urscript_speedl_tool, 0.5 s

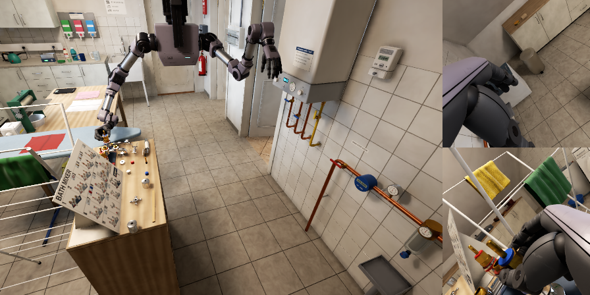R -732 725 1148, 61 17 -77, -78 -7 -63, 25, tips 18 25 124, 22 65 125, 5 67 126, -12 43 56, -28 40 51. L 254 301 1164, 0 100 0, -25 0 97, 96, tips 15 12 123, 26 -105 124, 5 -106 125, -16 -106 122, -40 -102 103. Base. Camera 831, 1 57 82, 100 -3 0

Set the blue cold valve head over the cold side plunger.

speedl(in_tool([0.003, 0.000, -0.001, 0.00, 0.00, 0.00]), a=5) # right
rq_move(175) # right
set_thumb([-0.001, -0.031, 0.006]) # right
set_index([0.001, 0.016, 0.002]) # right
set_middle([0.000, 0.018, 0.004]) # right
set_ring([0.000, 0.000, 0.000]) # right
set_little([0.000, 0.000, 0.000]) # right
speedl(in_tool([0.000, 0.000, 0.000, 0.00, 0.00, 0.00]), a=5) # left
rq_move(0) # left
set_thumb([0.000, 0.000, 0.000]) # left
set_index([0.000, 0.000, 0.000]) # left
set_middle([0.000, 0.000, 0.000]) # left
set_ring([0.000, 0.000, 0.000]) # left
set_little([0.000, 0.000, 0.000]) # left
set_base([0.000, 0.000, 0.000])
